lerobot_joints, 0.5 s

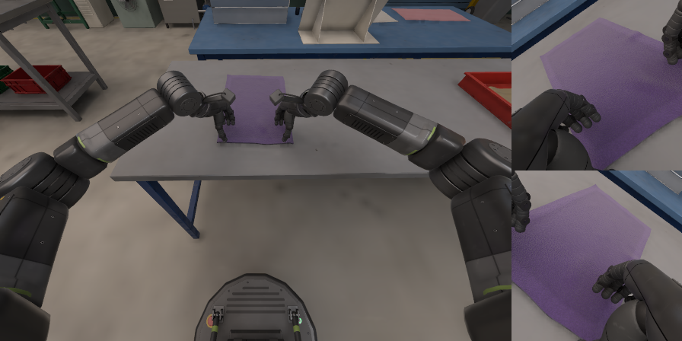R joints 84 34 -74 93 56 -66 53, 609 -86 50, -2 17 -99, 98 18 1, 62, tips 15 8 124, 21 85 125, 4 86 125, -12 86 122, -28 88 109. L joints 78 34 -65 93 55 -69 48, 609 92 50, -2 -20 -98, -98 19 -1, 63, tips 15 -8 124, 21 -86 125, 4 -86 125, -13 -86 122, -28 -88 109. Torso joints 192. Base. Head 0 46. Camera 149 0 464, 58 0 -81, 0 -100 0
{"right_j1.pos": 84.4, "right_j2.pos": 34.0, "right_j3.pos": -74.0, "right_j4.pos": 93.1, "right_j5.pos": 56.0, "right_j6.pos": -66.5, "right_j7.pos": 52.7, "right_grip.pos": 65, "right_thumb_x.pos": 15.0, "right_thumb_y.pos": 8.1, "right_thumb_z.pos": 124.3, "right_index_x.pos": 21.5, "right_index_y.pos": 85.2, "right_index_z.pos": 125.3, "right_middle_x.pos": 3.7, "right_middle_y.pos": 85.6, "right_middle_z.pos": 125.2, "right_ring_x.pos": -12.4, "right_ring_y.pos": 86.2, "right_ring_z.pos": 122.0, "right_little_x.pos": -27.6, "right_little_y.pos": 88.4, "right_little_z.pos": 109.1, "left_j1.pos": 78.2, "left_j2.pos": 33.9, "left_j3.pos": -65.0, "left_j4.pos": 93.2, "left_j5.pos": 54.6, "left_j6.pos": -68.7, "left_j7.pos": 48.1, "left_grip.pos": 66, "left_thumb_x.pos": 14.8, "left_thumb_y.pos": -8.0, "left_thumb_z.pos": 124.4, "left_index_x.pos": 21.2, "left_index_y.pos": -85.9, "left_index_z.pos": 125.3, "left_middle_x.pos": 4.0, "left_middle_y.pos": -86.0, "left_middle_z.pos": 125.3, "left_ring_x.pos": -12.6, "left_ring_y.pos": -86.4, "left_ring_z.pos": 121.8, "left_little_x.pos": -28.0, "left_little_y.pos": -88.4, "left_little_z.pos": 109.3, "t1.pos": 191.5, "forward.pos": 0.0, "left.pos": 0.0, "turn_left.pos": 0.0, "pan.pos": -0.1, "tilt.pos": 45.8}

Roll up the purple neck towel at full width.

{"right_j1.pos": 83.0, "right_j2.pos": 31.6, "right_j3.pos": -74.5, "right_j4.pos": 87.0, "right_j5.pos": 60.5, "right_j6.pos": -66.6, "right_j7.pos": 47.9, "right_grip.pos": 66, "right_thumb_x.pos": 15.0, "right_thumb_y.pos": 7.2, "right_thumb_z.pos": 124.3, "right_index_x.pos": 21.5, "right_index_y.pos": 86.0, "right_index_z.pos": 125.3, "right_middle_x.pos": 3.8, "right_middle_y.pos": 85.8, "right_middle_z.pos": 125.2, "right_ring_x.pos": -12.4, "right_ring_y.pos": 86.4, "right_ring_z.pos": 122.0, "right_little_x.pos": -27.5, "right_little_y.pos": 88.3, "right_little_z.pos": 109.1, "left_j1.pos": 78.1, "left_j2.pos": 30.3, "left_j3.pos": -66.7, "left_j4.pos": 87.3, "left_j5.pos": 56.7, "left_j6.pos": -71.2, "left_j7.pos": 45.6, "left_grip.pos": 66, "left_thumb_x.pos": 14.8, "left_thumb_y.pos": -8.2, "left_thumb_z.pos": 124.4, "left_index_x.pos": 21.2, "left_index_y.pos": -85.3, "left_index_z.pos": 125.3, "left_middle_x.pos": 4.0, "left_middle_y.pos": -86.2, "left_middle_z.pos": 125.3, "left_ring_x.pos": -12.5, "left_ring_y.pos": -85.8, "left_ring_z.pos": 121.8, "left_little_x.pos": -28.0, "left_little_y.pos": -88.9, "left_little_z.pos": 109.3, "t1.pos": 191.6, "forward.pos": -0.2, "left.pos": 0.0, "turn_left.pos": 0.0, "pan.pos": -0.1, "tilt.pos": 45.7}
